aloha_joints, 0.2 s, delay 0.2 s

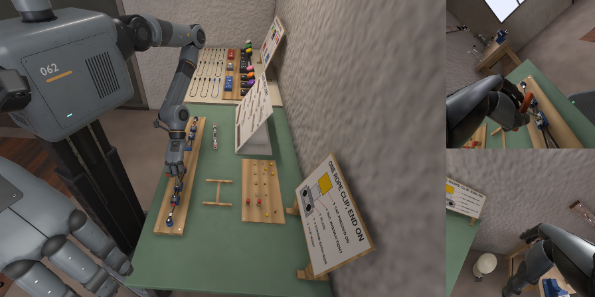R joints 26 51 8 138 55 -115 40, 477 -283 532, 0 0 -100, 100 0 0, 96, tips 17 -13 122, 29 106 123, 6 107 125, -18 107 121. L joints 10 80 -84 136 -10 -25 39, 240 127 133, 1 1 -100, -43 90 0, 15, tips 18 -28 124, 25 -65 125, 6 -53 125, -13 -40 66. Torso joints 864. Base. Camera 671 -299 794, -34 65 -68, 88 47 2
[0.169, 1.397, -1.467, 2.376, -0.170, -0.428, 0.683, 0.16, 0.018, -0.028, 0.124, 0.025, -0.065, 0.125, 0.006, -0.053, 0.125, -0.013, -0.040, 0.066, 0.460, 0.889, 0.132, 2.404, 0.961, -2.003, 0.701, 1.00, 0.017, -0.013, 0.122, 0.029, 0.106, 0.123, 0.006, 0.107, 0.125, -0.018, 0.107, 0.121, 0.864, 0.000, 0.000, 0.000]

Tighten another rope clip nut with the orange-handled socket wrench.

[0.564, 1.421, -1.787, 2.382, 0.166, -0.310, 0.294, 0.00, 0.020, -0.058, 0.113, 0.024, -0.047, 0.119, 0.006, -0.042, 0.118, -0.013, -0.040, 0.063, 0.461, 0.889, 0.132, 2.404, 0.962, -2.004, 0.702, 1.00, 0.017, -0.013, 0.122, 0.029, 0.106, 0.124, 0.006, 0.107, 0.125, -0.018, 0.107, 0.121, 0.863, 0.000, 0.000, 0.000]
